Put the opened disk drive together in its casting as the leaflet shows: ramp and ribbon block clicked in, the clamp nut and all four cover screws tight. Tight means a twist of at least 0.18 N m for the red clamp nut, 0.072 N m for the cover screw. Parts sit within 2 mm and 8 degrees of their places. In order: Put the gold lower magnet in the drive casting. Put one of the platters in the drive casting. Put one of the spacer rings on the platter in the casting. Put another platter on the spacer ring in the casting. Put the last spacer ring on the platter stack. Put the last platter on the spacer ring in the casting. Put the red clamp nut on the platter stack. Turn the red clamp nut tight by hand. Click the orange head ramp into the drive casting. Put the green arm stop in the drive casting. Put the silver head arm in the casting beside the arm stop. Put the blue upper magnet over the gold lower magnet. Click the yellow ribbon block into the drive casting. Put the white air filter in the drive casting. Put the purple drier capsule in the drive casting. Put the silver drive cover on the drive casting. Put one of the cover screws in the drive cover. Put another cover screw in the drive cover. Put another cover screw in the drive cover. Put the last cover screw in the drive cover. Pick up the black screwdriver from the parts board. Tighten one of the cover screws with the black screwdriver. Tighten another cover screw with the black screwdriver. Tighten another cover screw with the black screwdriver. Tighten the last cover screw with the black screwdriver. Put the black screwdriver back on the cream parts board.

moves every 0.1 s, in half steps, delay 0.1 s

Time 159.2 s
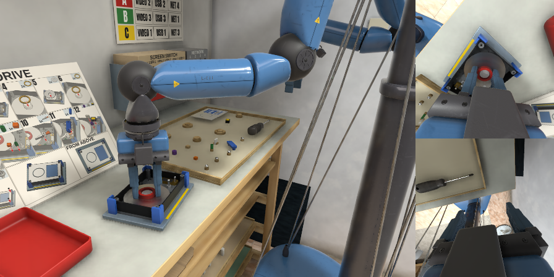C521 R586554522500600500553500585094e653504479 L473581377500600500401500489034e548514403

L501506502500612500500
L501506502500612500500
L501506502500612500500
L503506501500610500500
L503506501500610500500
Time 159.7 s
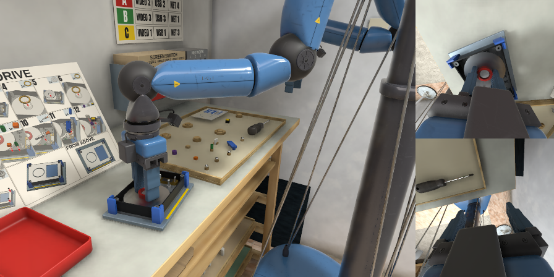C521 R586554522500600500553500584094e652504479 L473581377500600500442500581034e548514403

L503506501500612500500
L503506501500612500500
L502506499500612500500
L502506499500610500500
L502506499500610500500
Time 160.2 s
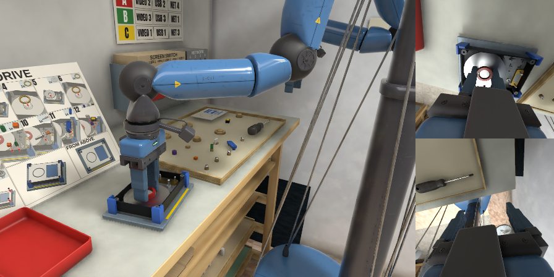C521 R586554522500600500554500584094e653504479 L473582377499600500542501591034e549514404

L502506499500612500500
L502506499500612500500
L502506499499610498500
L501506497499610498500
L499506498500612500500
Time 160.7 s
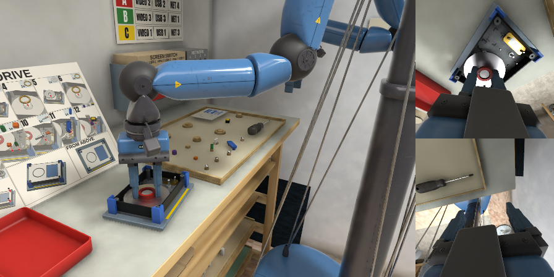C521 R586554522500600500553500584094e653504479 L473582377499600500600501508034e548514403

L499506498500608500500
L499506498500588500500
L499506498500564500500
L499506498500534500500
hold
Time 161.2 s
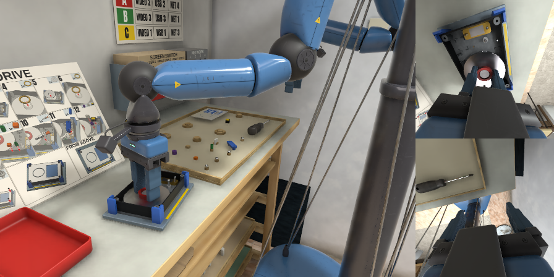C521 R586554522500600500553500585094e653504479 L473582377500600501570501429034e548514403

hold
hold
hold
L499506498499500498515
L499506498499500498509
hold
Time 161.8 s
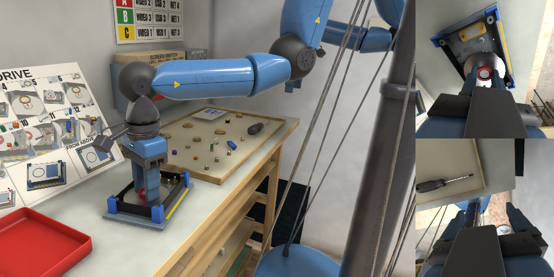C521 R586554522500600500553500585094e653504479 L473582377500600501566500425034e548514403

hold
hold
hold
L500508500500486500500
L500508500500464500500
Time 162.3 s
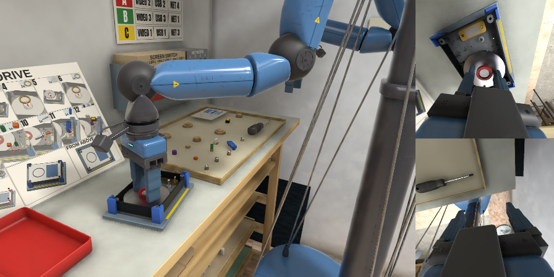C521 R586554522500600500553500585094e652504479 L473581377500600500567500426043e548514403

L500508500500436500500
L500508500500408500500
L503508501500394500500
L503506501500390500500
L500506500500386500500
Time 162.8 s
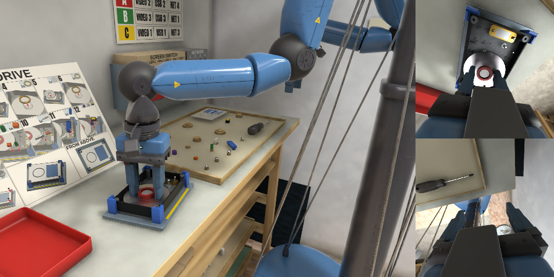C521 R586554522500600500553500585094e653504479 L473582377500600501600500493043e548514403

L500508500500386500500
L501508502500388500500
L501508502500388500500
L500508500500388500500
L502508499500388500500
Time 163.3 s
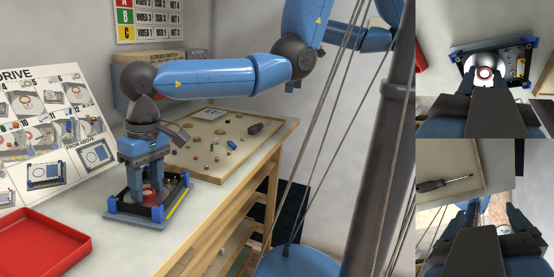C521 R586554522500600500553500584094e653504479 L473581377499600500553500585043e549514403

L503508501500386500500
L501508502502386499500
L498506501502388499500
L498506501500388500500
L500508500500388500500
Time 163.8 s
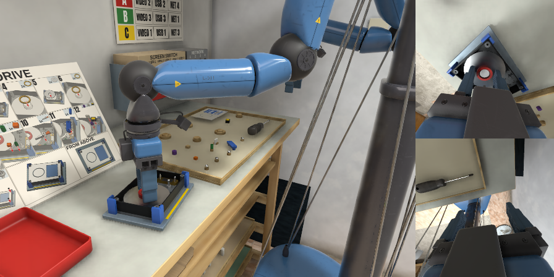C521 R586554522500600500553500585094e653504479 L473581377500600500451500587043e548514403

L500508500500388500500
L500508500500386500500
L500508500500386500500
L500508500500388500500
L500506500500388500500
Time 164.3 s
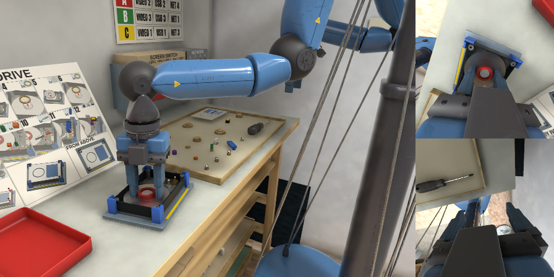C521 R586554522500600500553500585094e653504479 L473581377500600500400500499043e548514403

L499506498500400500500
L497508499500422500500
L500508500500450500500
hold
L500506500500496500481
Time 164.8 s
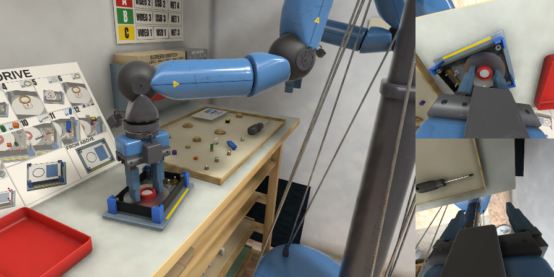C521 R586554522500600500553500585094e653504479 L473581377501600500425500434043e548514403

hold
hold
hold
L500508500
hold
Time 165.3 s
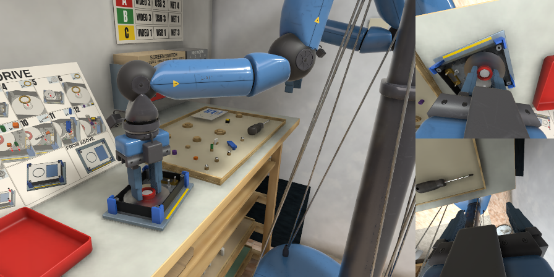C521 R586554522500600500553500585094e653504479 L473581377501600500425501433034e548514403

L500508500500512500500
L500508500500536500500
L500508500500564500500
L500508500500592500500
L500508500501608502500
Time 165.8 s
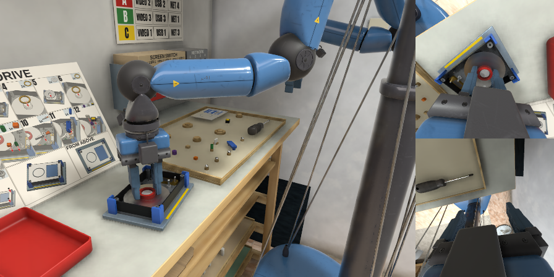C521 R586554522500600500553500585094e653504479 L473581377501600500407501464034e548514403

L500508500501612502500
L500508500500612500500
L500508500500612500500
L500508500500614500500
L500508500500614500500
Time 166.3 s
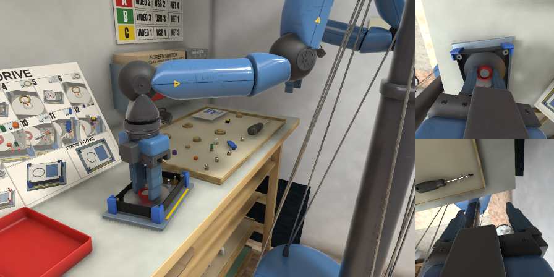C521 R586554522500600500553500585094e653504479 L473581377500600500423500564034e548514403

L500508500500612500500
L502508499500612500500
L502508499500614500500
L500508500500614500500
L500508500500612500500
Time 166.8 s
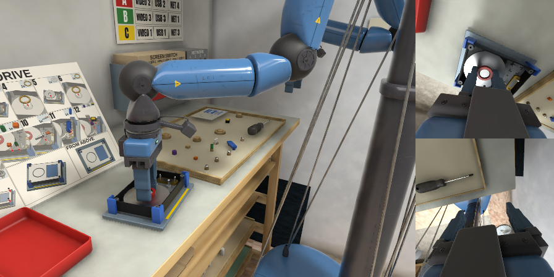C521 R586554522500600500553500584094e652504479 L473581377500600500519500598034e548514403

L500508500500612500500
L500508500502612499500
L500508500502612499500
L500508500500614500500
L500508500500614500500
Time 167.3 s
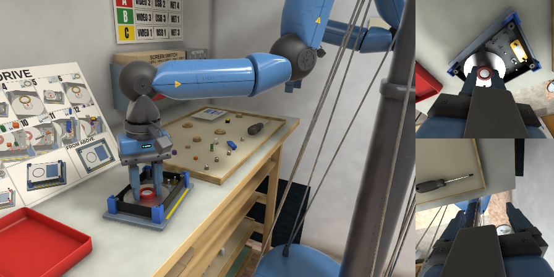C521 R586554522500600500553500584094e653504479 L473581377500600500595500530034e548514403

L500508500500612500500
L500508500500612500500
L500508500500600500500
L500508500500578500500
L500508500500550500500
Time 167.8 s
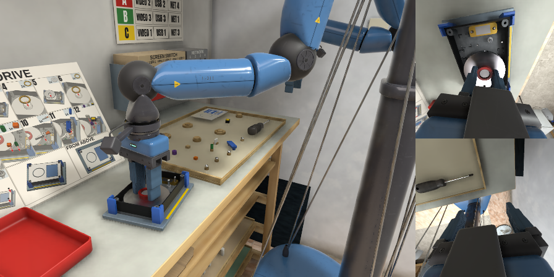C521 R586554522500600500553500584094e653504479 L473581377500600500577500437034e548514403

L500508500500522500500
hold
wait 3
L500508500500500500514
L500508500500500500509
hold
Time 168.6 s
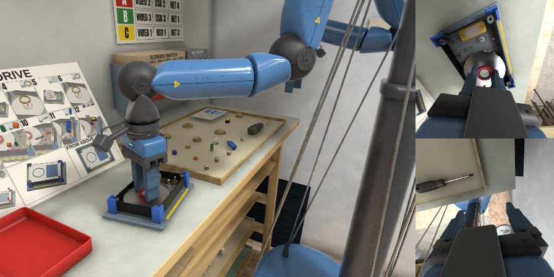C521 R586554522500600500553500585094e653504479 L473581377500600500566500425034e548514403

hold
L500508500500486500500
L500508500500464500500
L502506499500436500500
L502506499500408500500
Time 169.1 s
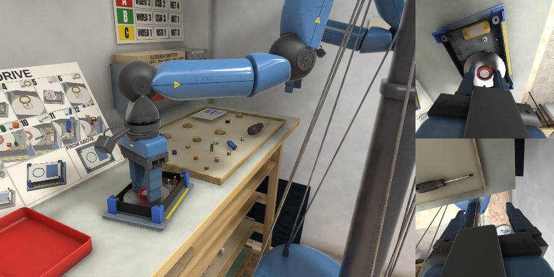C521 R586554522500600500553500585094e653504479 L473582377500600500575500434043e548514403

L500508500500392500500
L500508500500388500500
L500508500500388500500
L503508501500388500500
L503508501500388500500
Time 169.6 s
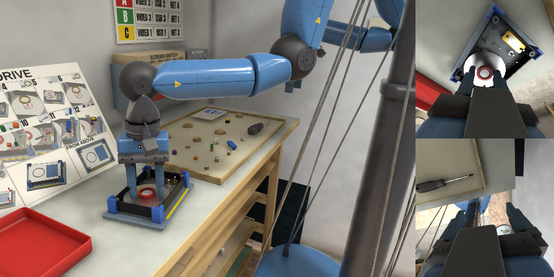C521 R586554522500600500553500585094e653504479 L473581377499600500597500526043e548514403

L500508500500386500500
L500506500500386500500
L501506502502388499500
L501508502502388499500
L500508500500388500500
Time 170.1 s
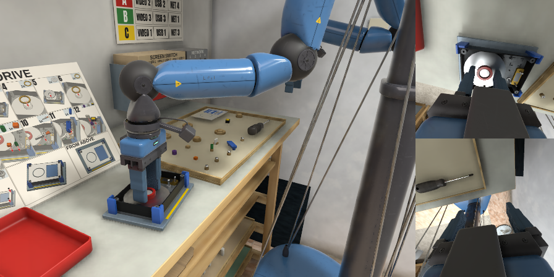C521 R586554522500600500553500585094e653504479 L474581377500600500524500597043e549514403

L498508501500388500500
L498508501500388500500
L500508500500388500500
L500506500500388500500
L500506500500386500500
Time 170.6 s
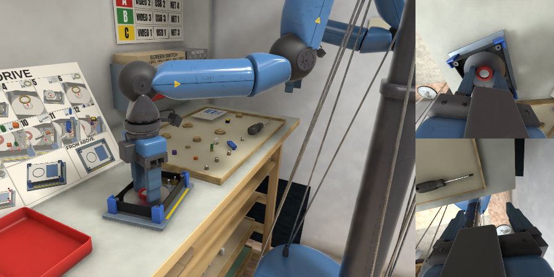C521 R586554522500600500553500585094e653504479 L473581377500600500426500568043e548514403

L500508500500386500500
L500508500500388500500
L497508499500388500500
L497508499500400500500
L500506500500422500500
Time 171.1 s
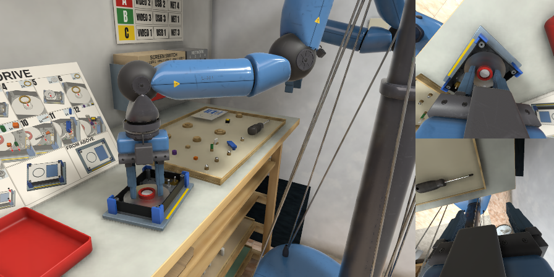C521 R586554522500600500553500585094e653504479 L473581377500600500405500468043e548514403

L500506500500452500500
L500508500500480500500
L500508500500494500481
hold
hold
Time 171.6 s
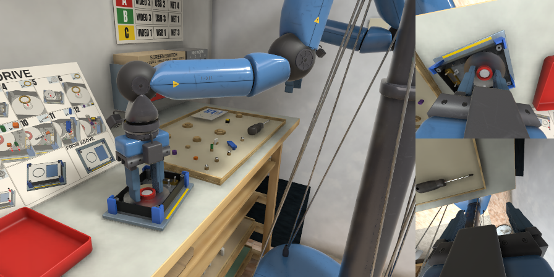C521 R586554522500600500553500585094e653504479 L473581377501600500426501433043e548514403

hold
hold
hold
L500508500498514501500
L500508500500536500500
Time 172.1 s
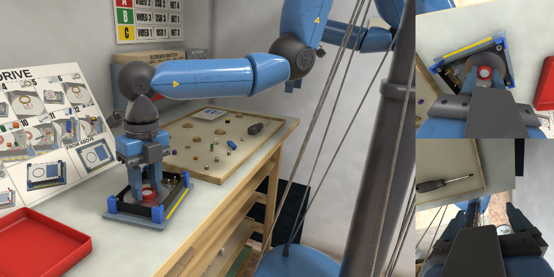C521 R586554522500600500553500585094e653504479 L473581377501600500426501433034e548514403

L500508500500564500500
L500508500500592500500
L500508500500608500500
L500508500500612500500
L500508500500612500500
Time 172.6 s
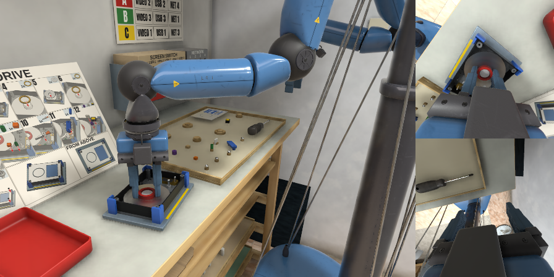C521 R586554522500600500553500585094e653504479 L473581377501600500400501495034e548514403

L500508500500612500500
L500508500500612500500
L500508500500612500500
L500508500500612500500
L500508500500614500500
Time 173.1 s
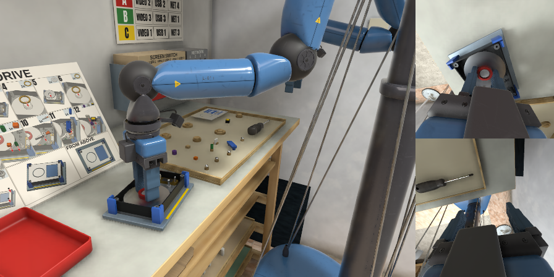C521 R586554522500600500553500585094e653504479 L473581377500600499447501585034e548514403

L500508500502614499500
L500508500502614499500
L500508500500612500500
L500508500500612500500
L500508500500612500500
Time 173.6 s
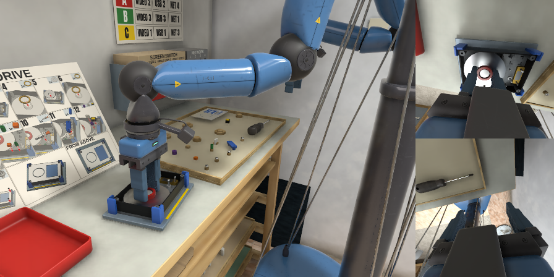C521 R586554522500600500553500585094e653504479 L473581377500600500549500587034e548514403

L500508500500612500500
L500508500500614500500
L500508500500614500500
L500508500500612500500
L500508500500612500500
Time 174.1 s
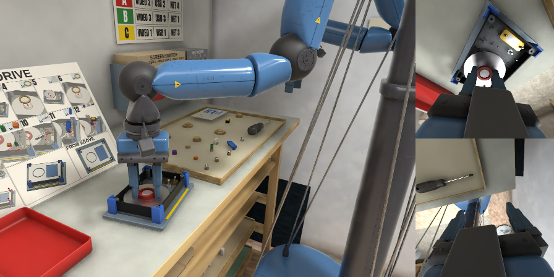C521 R586554522500600500553500584094e653504479 L473582377500600500600500499034e548514403

L500508500500600500500
L500508500500578500500
L500508500500550500500
L500508500500522500500
hold
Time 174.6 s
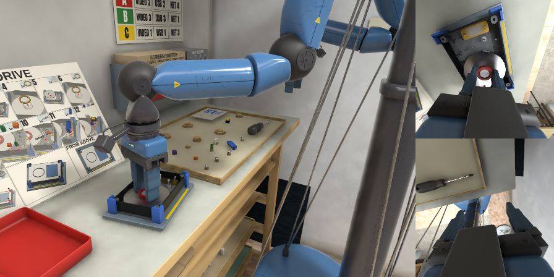C521 R586554522500600500553500584094e653504479 L473582377500600500568500427034e548514403

hold
hold
hold
L500508500500500500514
L500508500500500500509
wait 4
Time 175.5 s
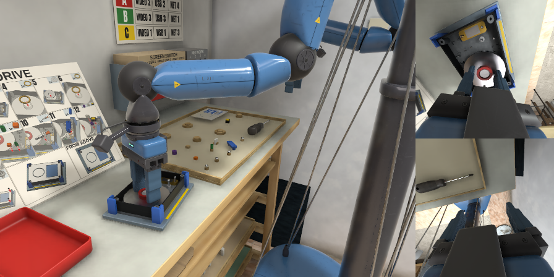C521 R586554522500600500553500585094e653504479 L473582377500600500566500425044e548514403

L500506500500486500500
L502506499500464500500
L502506499500436500500
L500508500500408500500
L500508500500394500500
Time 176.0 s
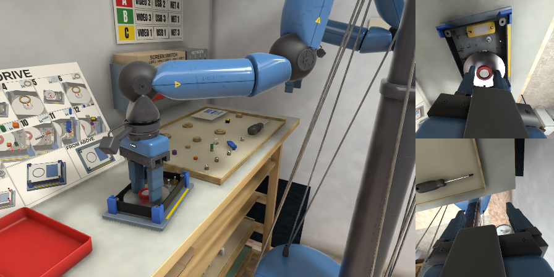C521 R586554522500600500553500585094e653504479 L473581377500600500584500446043e548514403

L500508500500388500500
L503508501500388500500
L503508501502388499500
L501508502502386499500
L500506500500386500500
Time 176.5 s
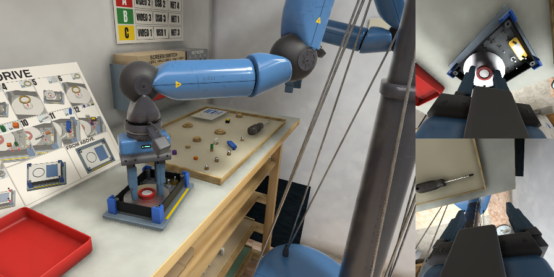C521 R586554522500600500553500585094e653504479 L474582377500600500589500545043e549514403

L500506500500388500500
L500508500500388500500
L501508502500388500500
L499508503500386500500
L500508500500386500500
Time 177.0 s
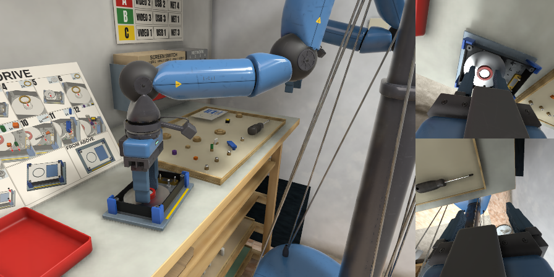C521 R586554522500600500553500585094e653504479 L473581377499600500503500600043e549514404

L500508500500388500500
L500506500500388500500
L500506500500388500500
L500508500500388500500
L498508501500386500500
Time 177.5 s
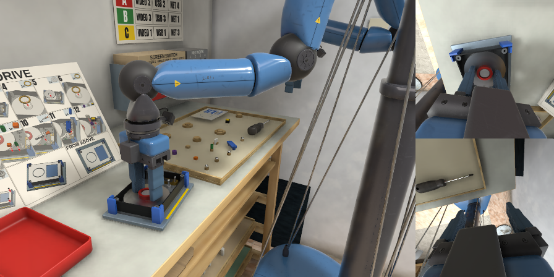C521 R586554522500600500553500585094e653504479 L473581377500600499414500550043e548514403

L497508499501386502500
L499508498501388502500
L500508500500400500500
L500506500500422500500
L500506500500452500500
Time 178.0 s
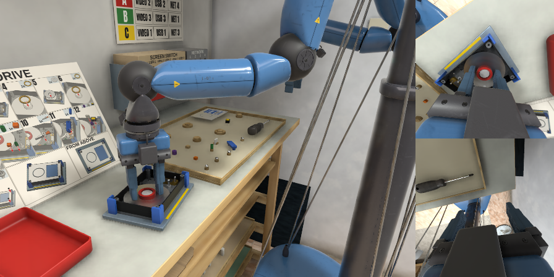C521 R586554522500600500553500585094e653504479 L473582377500600500413500451043e548514403

L500508500500480500500
L500508500500496500481
hold
hold
hold
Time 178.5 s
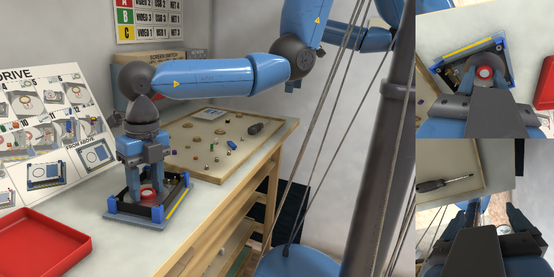C521 R586554522500600500553500585094e653504479 L473581377500600500426500433043e548514403

hold
hold
L500508500500512500500
L500508500500536500500
L500508500500564500500
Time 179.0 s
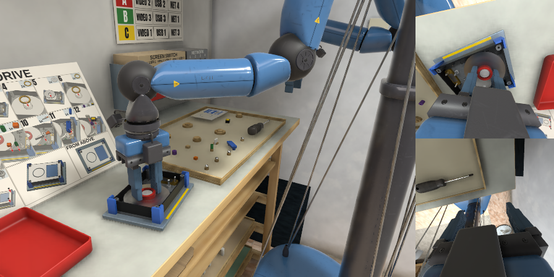C521 R586554522500600500553500585094e653504479 L473581377500600500423500436034e548514403

L500508500500592500500
L500508500500606500500
L500508500500612500500
L500508500500612500500
L500508500500612500500
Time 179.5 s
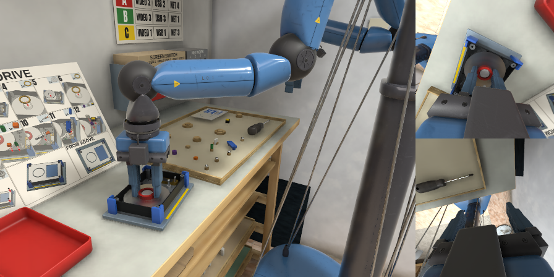C521 R586554522500600500553500585094e653504479 L473581377500600500401500516034e548514403

L500508500500614500500
L500508500500614500500
L500508500500612500500
L500508500500612500500
L500508500500614500500
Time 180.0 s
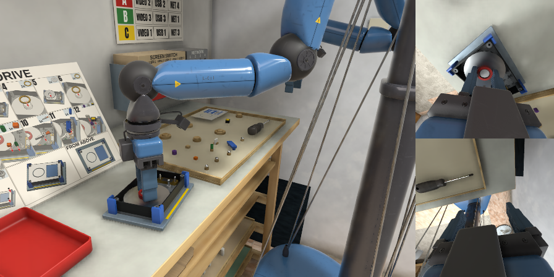C521 R586554522500600500553500585094e653504479 L473581377500600500466500594034e548514403

L500508500500612500500
L500508500500612500500
L500508500500614500500
L500508500500614500500
L500508500500612500500
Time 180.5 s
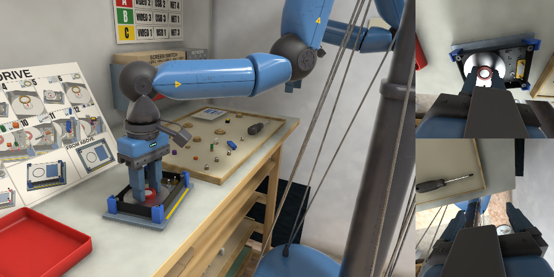C521 R586554522500600500553500585094e652504479 L473581377500600500567500574034e548514403

L500508500500612500500
L500508500500614500500
L500508500500614500500
L500508500500614500500
L500508500500602500500
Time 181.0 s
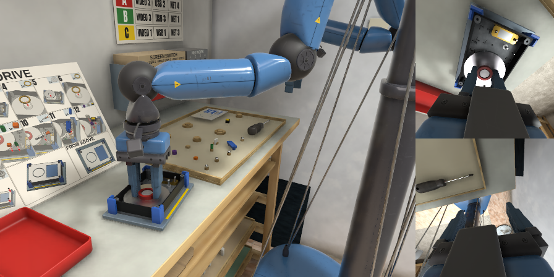C521 R586554522500600500553500584094e653504479 L473582377500600500598500478034e548514403

L500508500500580500500
L500508500500552500500
L500508500500526500500
hold
hold
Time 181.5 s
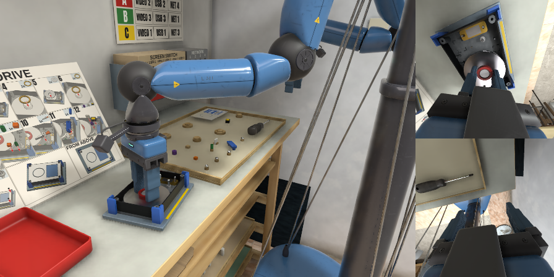C521 R586554522500600500553500584094e653504479 L473582377500600500567500426035e548514403

hold
hold
L500508500500502500515
L500508500500502500509
hold
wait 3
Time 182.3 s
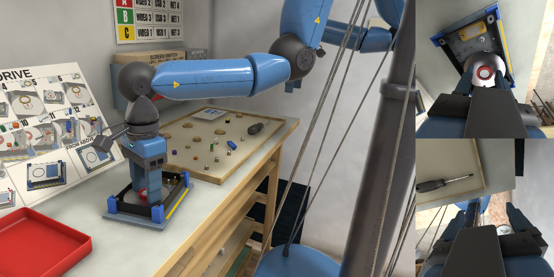C521 R586554522500600500553500585094e653504479 L473582377500600500567500425045e548514403

hold
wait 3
L500492500
L502476504500498500500
L509466518500494500500
L518464540500490500503
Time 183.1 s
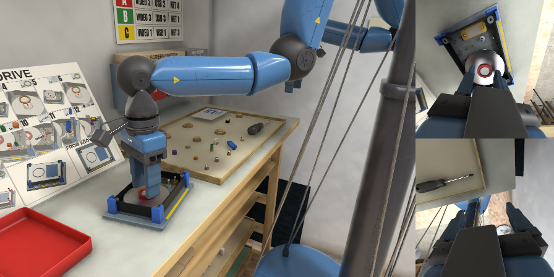C521 R586554522500600500553500585094e653504479 L473578377500600500567500426044e548514403

L531478574500482500500
L542498600500476500497
L548508610500472500500
L550508614502470499493
L548510615502472499500
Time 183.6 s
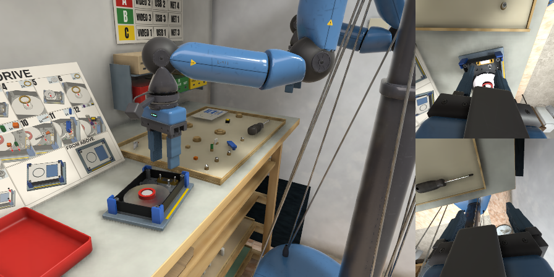C521 R586554522500600500553500584094e653504479 L482572398500600500579500439047e561516408

L547510613502472499500
L547510609502472499500
L542510600502474499500
L535512581502478499500
L527516560502484499500
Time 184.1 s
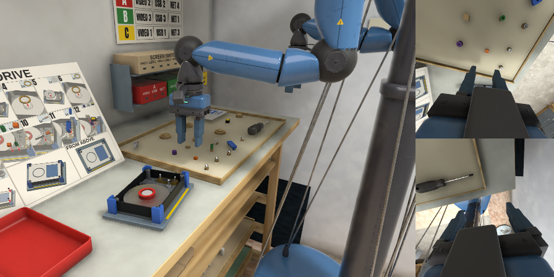C521 R586554522500600500553500585094e653504479 L494572428500600499592500461040e571515406

L513524534
L505528513
L501522502
L500512500
hold
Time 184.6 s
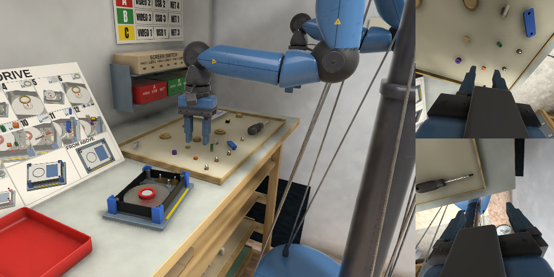C521 R586554522500600500553500585094e653504479 L497575436500600500595500468040e571515405

hold
hold
L499520498500510500483
L497534495500520500480
L499538494500524500500
L499536494501522502500
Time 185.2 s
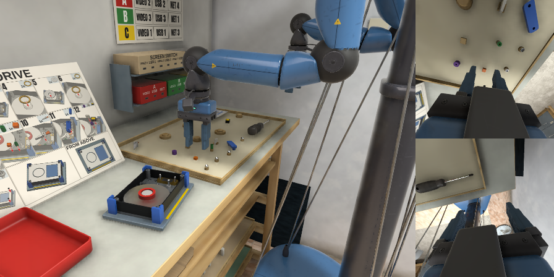C521 R586554522500600500553500584094e653504479 L497579435500600500591500459040e571515405

L500532496
L502530499500504500500
L500526500
L500522500
hold
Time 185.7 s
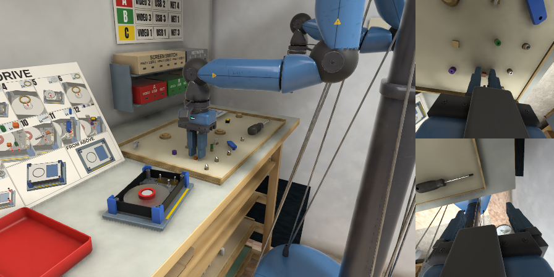C521 R586554522500600500553500585094e653504479 L497585435500600500587500451020e571515405

L500510500
hold
hold
L500508500500500500480
hold
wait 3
